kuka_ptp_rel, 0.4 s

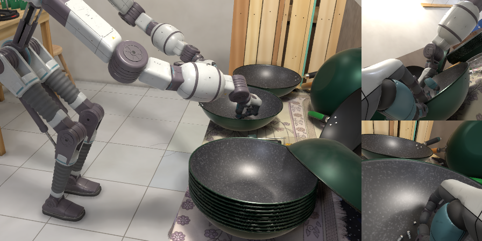R joints 82 12 -68 48 86 -39 -21, 858 87 570, -17 28 -94, 74 66 6, 0, tips 24 46 133, 28 68 136, 9 55 85. L joints 42 51 -41 97 -22 13 66, 699 195 656, 49 -46 -74, -54 51 -67, 0, tips 22 -54 151, 30 -71 153, 6 -72 154. Torso joints 393. Base. Camera 923 -1478 1347, -20 87 -46, 97 23 2

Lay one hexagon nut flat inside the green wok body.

R: PTP_REL {A1 -0.28, A2 -0.53, A3 0.50, A4 -2.03, A5 -1.25, A6 0.06, A7 13.16}
